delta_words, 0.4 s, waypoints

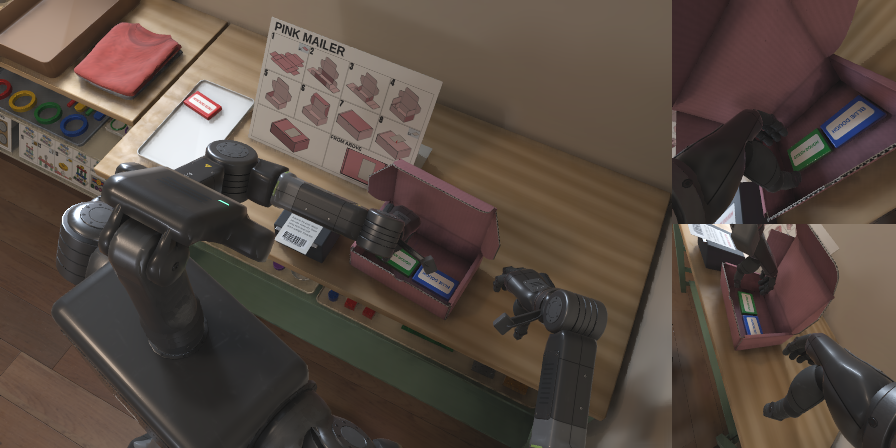R 337 1047 480, 0 100 0, -20 0 98, 83, tips 15 -2 124, 21 95 125, 4 96 125, -12 97 122, -28 97 106. L 142 1108 656, -11 99 9, -60 0 -80, 59, tips 15 -9 124, 21 -83 125, 4 -83 126, -12 -81 121, -27 -83 109. Base. Camera 1924, 1 84 54, 100 -1 0

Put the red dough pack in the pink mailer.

R down 1 away 1 tipaway 0 close 1t500500500i500499500m500498500r500499500l500499500 L left 60 up 40 cw 6 close 2t500499500i500500500m500500499r500498501l500498500 B501500499
